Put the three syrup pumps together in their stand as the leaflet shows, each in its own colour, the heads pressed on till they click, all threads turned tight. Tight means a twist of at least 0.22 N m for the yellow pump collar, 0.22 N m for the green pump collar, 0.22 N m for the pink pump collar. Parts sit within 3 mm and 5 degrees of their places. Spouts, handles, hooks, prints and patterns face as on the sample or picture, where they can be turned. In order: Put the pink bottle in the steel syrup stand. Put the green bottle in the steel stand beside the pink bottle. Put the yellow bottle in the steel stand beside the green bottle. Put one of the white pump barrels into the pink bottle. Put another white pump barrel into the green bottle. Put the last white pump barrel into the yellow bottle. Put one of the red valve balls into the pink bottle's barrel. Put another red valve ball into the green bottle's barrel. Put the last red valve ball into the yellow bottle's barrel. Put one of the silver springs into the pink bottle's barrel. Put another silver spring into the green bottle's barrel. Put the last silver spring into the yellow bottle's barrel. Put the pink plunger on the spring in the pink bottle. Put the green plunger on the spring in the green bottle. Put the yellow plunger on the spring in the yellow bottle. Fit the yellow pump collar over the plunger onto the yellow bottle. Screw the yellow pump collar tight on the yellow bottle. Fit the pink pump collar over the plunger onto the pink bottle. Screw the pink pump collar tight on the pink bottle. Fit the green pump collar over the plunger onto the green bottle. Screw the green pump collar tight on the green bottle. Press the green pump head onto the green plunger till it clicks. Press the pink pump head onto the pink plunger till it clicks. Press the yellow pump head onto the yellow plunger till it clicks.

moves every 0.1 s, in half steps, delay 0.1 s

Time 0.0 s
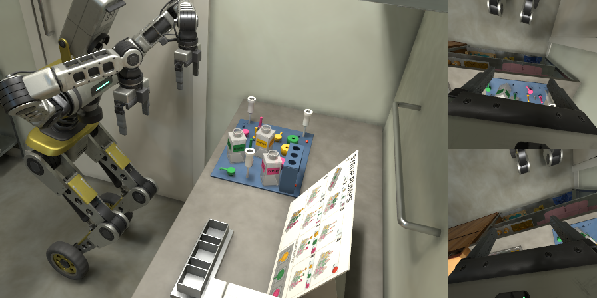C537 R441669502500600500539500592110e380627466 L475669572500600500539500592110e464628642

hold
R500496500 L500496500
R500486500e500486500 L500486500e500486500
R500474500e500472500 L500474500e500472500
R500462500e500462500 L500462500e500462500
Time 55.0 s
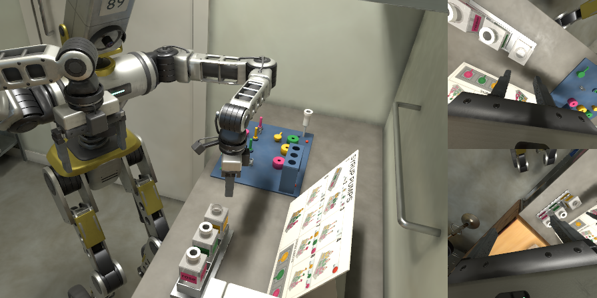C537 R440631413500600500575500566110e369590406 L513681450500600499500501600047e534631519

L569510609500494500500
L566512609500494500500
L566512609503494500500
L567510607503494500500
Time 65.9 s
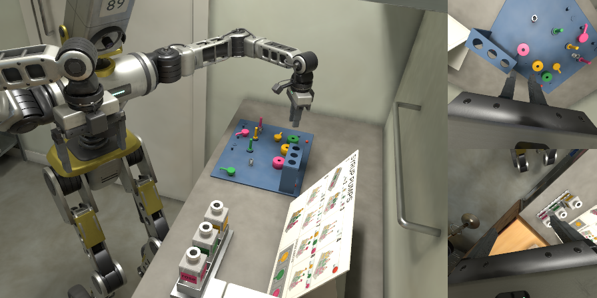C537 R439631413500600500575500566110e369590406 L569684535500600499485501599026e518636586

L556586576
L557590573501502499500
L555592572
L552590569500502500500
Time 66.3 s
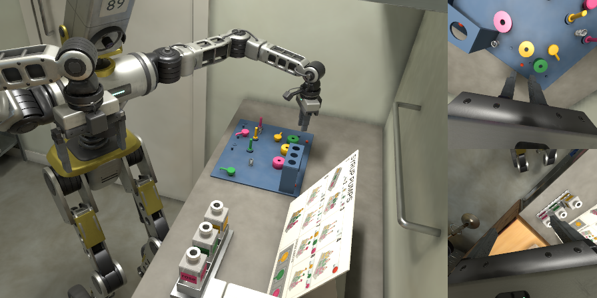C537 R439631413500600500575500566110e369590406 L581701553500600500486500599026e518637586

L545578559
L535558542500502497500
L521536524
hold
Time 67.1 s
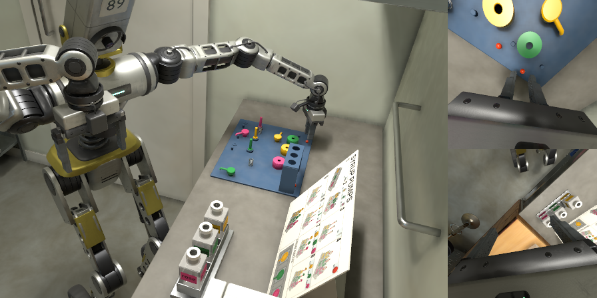C537 R439631413500600500575500566110e369590406 L592719567500600500488500599026e524641578

L500534500
L500538500
L500528500
L501516499
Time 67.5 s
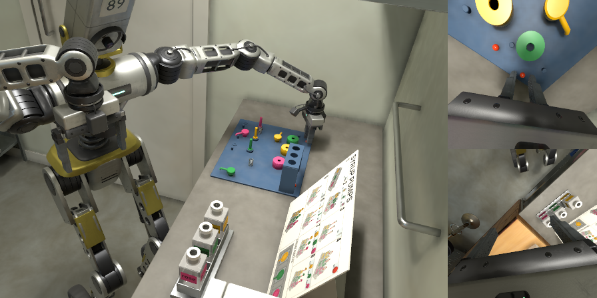C537 R440631413500600500575500566110e369590406 L592725567500600500488500599026e525643576

hold
L500500500
L500498500500500500484
hold
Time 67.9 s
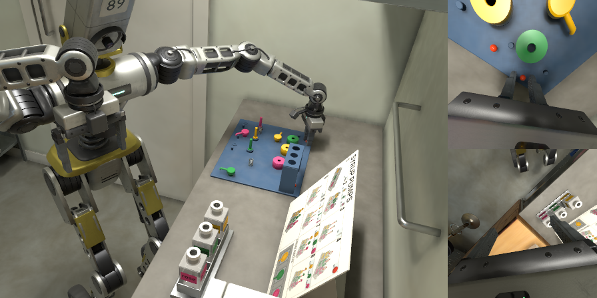C537 R439631413500600500575500566110e369590406 L592727567500600500488500599026e526644575

L500500500
L499500499500500500497
hold
L500500500
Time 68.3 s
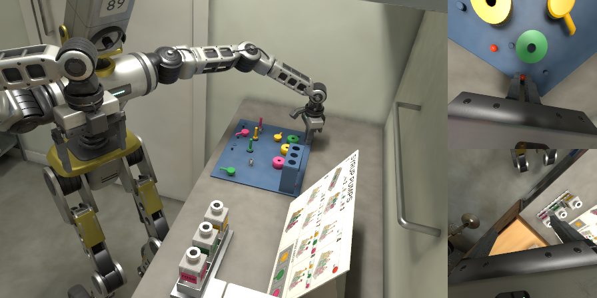C537 R439631413500600500575500566110e369590406 L592727567500600500488500599010e526644575

hold
hold
L493476490
L484448474
L470426451500502500500
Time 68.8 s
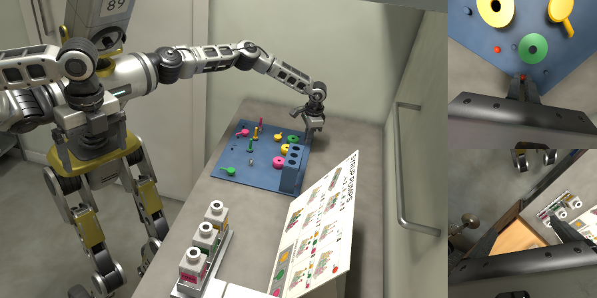C537 R440631413500600500575500566110e369590406 L591723566500600500488500599010e525643576

L456418431
L448420417500504500500
L442424411
L441428407500504503500
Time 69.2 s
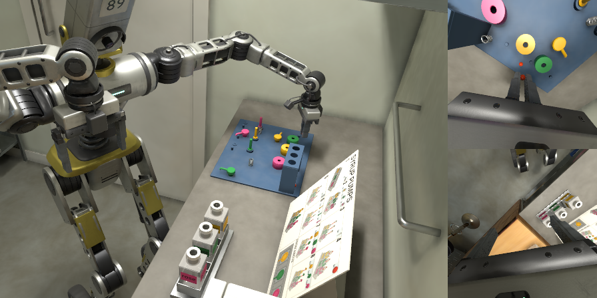C537 R439631413500600500575500566110e369590406 L581706550501600500490500600010e519638584

L440432405
L438444401499502501500
L436458395499504501500
L431474391
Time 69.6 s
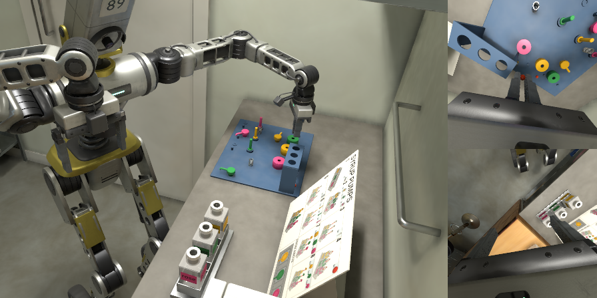C537 R439631413500600500575500566110e369590406 L568693529501600500492500600010e520637584

L430486390500504500500
L430492390500504500500
L430494390499504501500e538502433
L430494390499504501500e537500423
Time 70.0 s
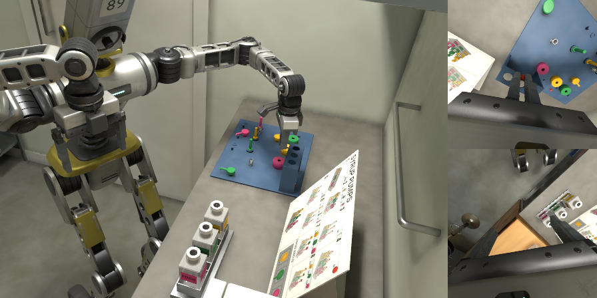C537 R439631413500600500575500566110e369590406 L554690505501600500495500600010e526639574

L430492390499504501500e534500414
L430494390e530502404
L431494391500504500500e525500396
L431494391500504500500
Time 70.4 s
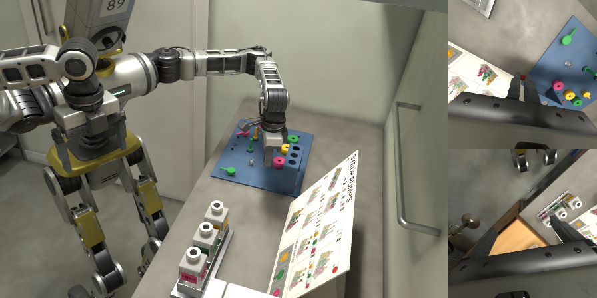C537 R439631413500600500575500566110e369590406 L539688481500600500497500600010e534639556

L430494390499504501500
L432492388
L430492390500504500500
L430494390
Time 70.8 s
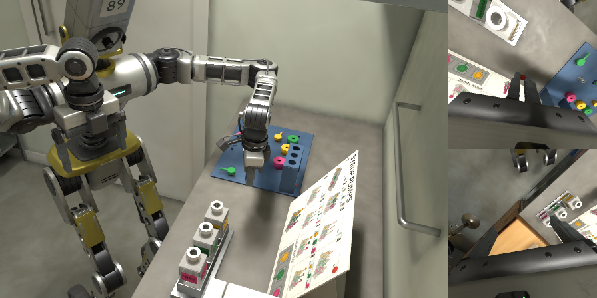C537 R440631413500600500575500566110e369590406 L524687457500600500500500600010e536639531

L430494390499504499500
L430494390497504500500
L430494390499504501500
L430496390499504501500
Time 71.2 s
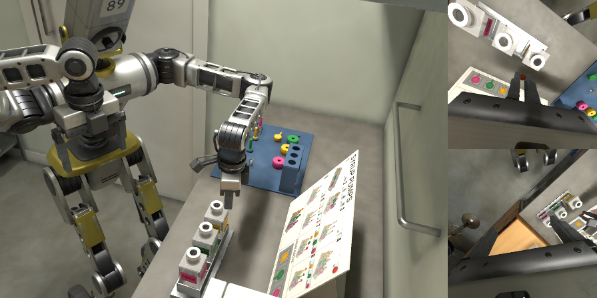C537 R439631413500600500575500566110e369590406 L509685433500600500503500600010e529638506

L430498390499504499500
L433504393499504499500
L441514401497504500500
L462530434
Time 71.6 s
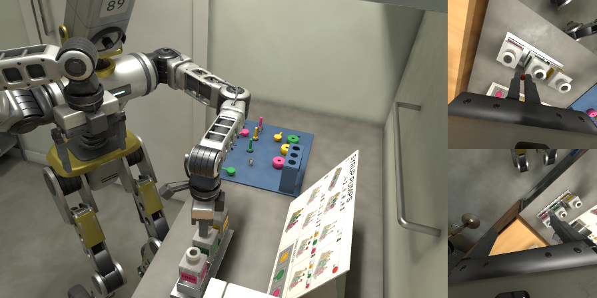C537 R439631413500600500575500566110e369590406 L494686410500600501505499600010e512637482

L484542469
L497530489
L500512497
hold
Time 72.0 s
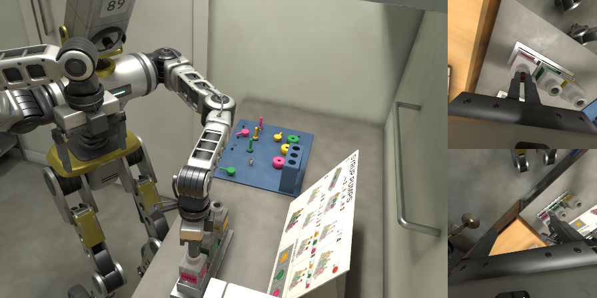C537 R440631413500600500575500566110e369590406 L490692403500600500506500600010e502639475

hold
L503502500500500500495
L503504500500500500513
L503504500
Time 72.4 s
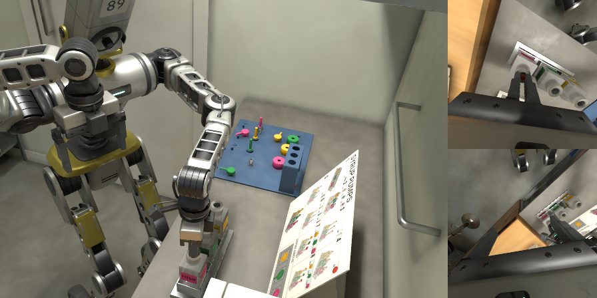C537 R439631413500600500575500566110e369590406 L491692403500600500506500600010e502639475

hold
hold
L501496501
L507474513500498500500
